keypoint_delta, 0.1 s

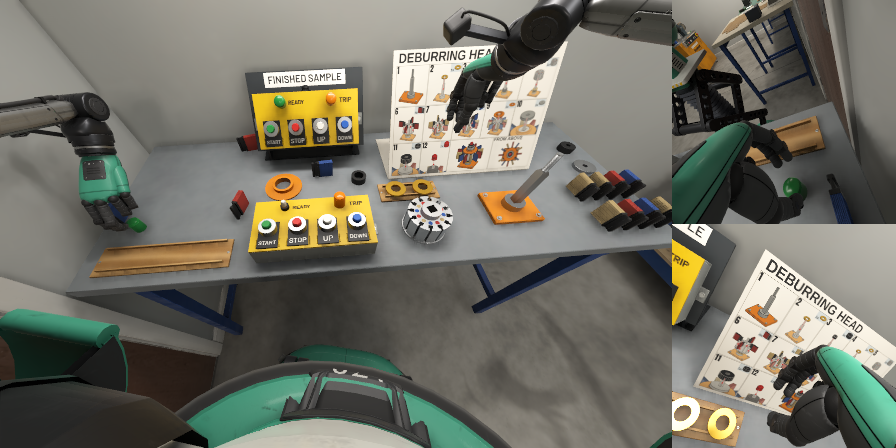R 247 262 443, -1 100 1, 14 -1 99, 25, tips 15 27 125, 24 67 126, 6 67 126, -10 40 66, -21 39 59. L -504 407 310, -17 98 -7, -34 1 94, 39, tips 15 -20 124, 24 -73 125, 6 -74 125, -10 -40 66, -22 -40 59. Base. Head 9 49. Camera 464, -1 82 57, 100 2 0

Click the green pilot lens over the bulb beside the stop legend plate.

R500500500499501496500501505t500500500i500500500m500500500r500501500l500500500 L501504502500500499500500499t500501500i500499500m500500500r500500500l500500500 B500500500 E500500
